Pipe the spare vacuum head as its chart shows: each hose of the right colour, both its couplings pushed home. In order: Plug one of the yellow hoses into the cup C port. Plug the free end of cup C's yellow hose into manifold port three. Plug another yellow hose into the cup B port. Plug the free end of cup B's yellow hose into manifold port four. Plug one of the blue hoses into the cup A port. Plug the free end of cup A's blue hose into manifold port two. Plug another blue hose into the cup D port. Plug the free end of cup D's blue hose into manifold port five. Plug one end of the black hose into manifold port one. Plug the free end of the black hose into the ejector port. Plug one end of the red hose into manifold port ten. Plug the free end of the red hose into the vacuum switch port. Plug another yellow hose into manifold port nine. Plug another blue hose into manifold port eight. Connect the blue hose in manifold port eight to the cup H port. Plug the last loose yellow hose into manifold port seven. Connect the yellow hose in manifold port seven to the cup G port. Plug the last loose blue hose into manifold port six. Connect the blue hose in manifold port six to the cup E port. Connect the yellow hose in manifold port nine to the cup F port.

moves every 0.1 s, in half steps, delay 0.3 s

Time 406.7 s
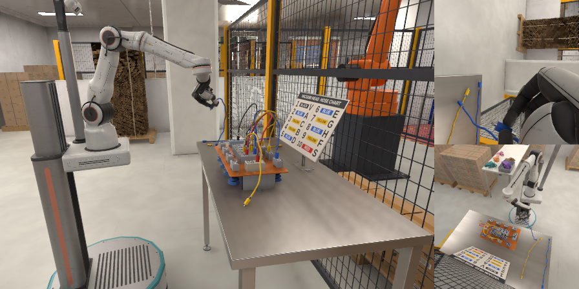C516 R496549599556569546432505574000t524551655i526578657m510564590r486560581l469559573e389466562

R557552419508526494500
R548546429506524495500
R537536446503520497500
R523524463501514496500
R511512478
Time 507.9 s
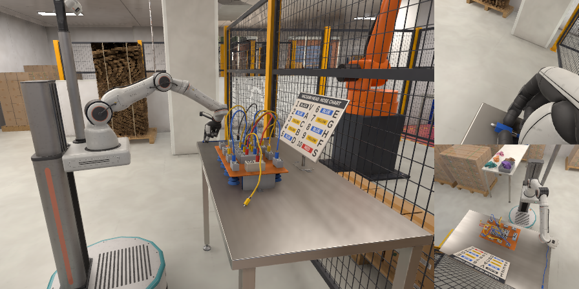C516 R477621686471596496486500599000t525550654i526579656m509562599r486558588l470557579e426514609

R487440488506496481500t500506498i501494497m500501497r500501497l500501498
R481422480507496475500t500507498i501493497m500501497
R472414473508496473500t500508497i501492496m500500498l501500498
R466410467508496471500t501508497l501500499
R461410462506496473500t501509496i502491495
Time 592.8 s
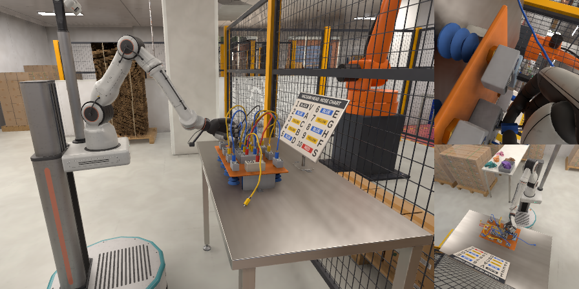C516 R530590570586540468533506594000t518553652i526579657m509564589r485561580l468559572e405475563

hold
hold
R499508498
R502500501
R503492505
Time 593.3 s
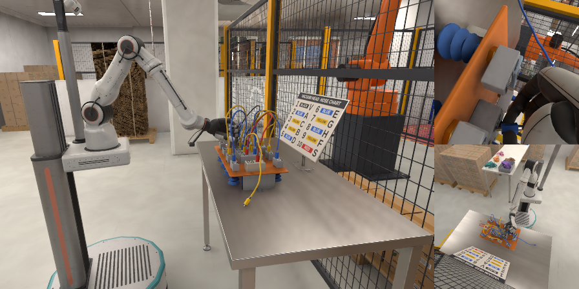C516 R530590570586540468533506594000t518553652i526579657m509564589r485561580l468559572e405475563

R504484507
R503486505t507520491i504478487l501500500
Rt506516493i503482489m500501498r500501498l500501499
Rt505512495i502486492m500501497l500501498
Rt504510497i500488494m500500498
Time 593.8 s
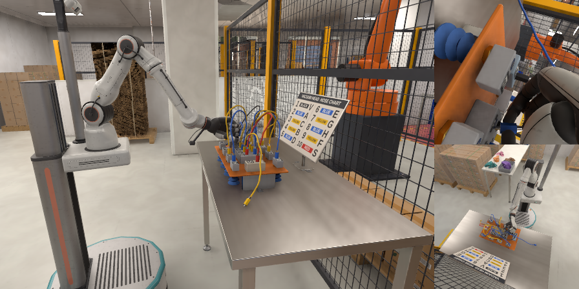C516 R531588571585541468533506594000t521552653i526579657m509564589r485561579l468559572e404474564

Rm500499500l501500500
R498498499t504511496m500499502r500500501l501499501
hold
hold
hold
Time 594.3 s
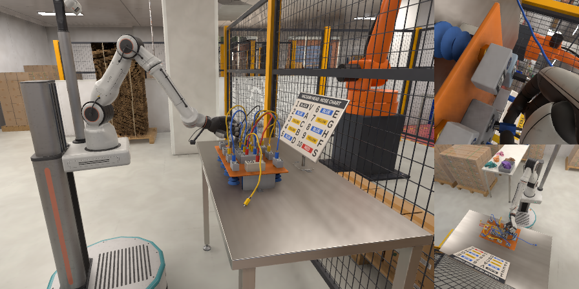C516 R531588571585541468533506594000t522551654i526579658m509564587r485562578l468560571e404474564

hold
hold
hold
hold
hold
hold
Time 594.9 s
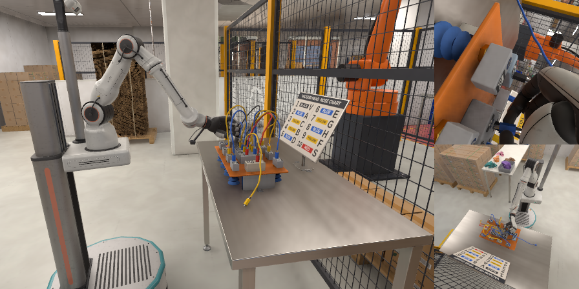C516 R531588571585541468533506594000t522551654i526579658m509564589r486562579l468560572e404474564

hold
hold
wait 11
R498496501515508484500
R496494499531514465500
R493496496532516461500t503513495i502486492
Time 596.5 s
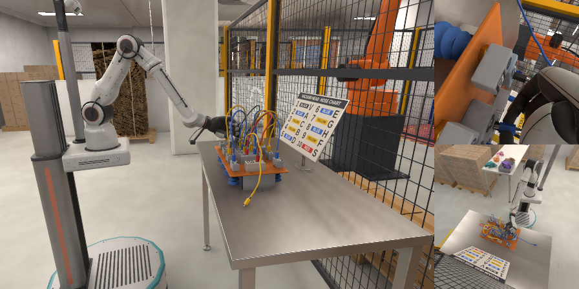C516 R531588571585541468533506594000t523551654i526579658m509564589r486562579l468560572e404474564

R495496494517510476500t503515494i503484491
Rt504518492i504482489
Rt504520491i504480488
Rt504515494i504484491m500501499r500500499
Rt503511495i502488493
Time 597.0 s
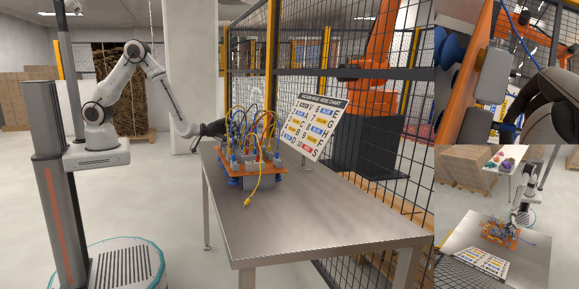C516 R531586571590528466540480589000t522551654i526579658m509564589r486562579l468560572e412479564

Rt504512495i500487492
Rt503511496i498488493m500499501
hold
Rr500500501
hold
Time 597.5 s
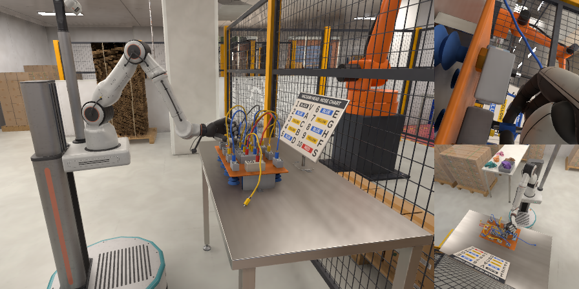C516 R531586571590528466540480589000t522551654i527579658m509565588r486562578l468559571e412480564

hold
R496500499
R496506499
R496508499
R498506499
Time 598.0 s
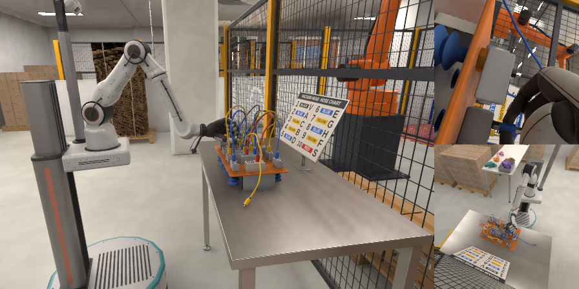C516 R531586571590528466540480589000t522551654i526579658m509564589r486561579l468559572e412480564

R496502499
R492502500
R492502500
R498504499
R501506498t504514494i502485492
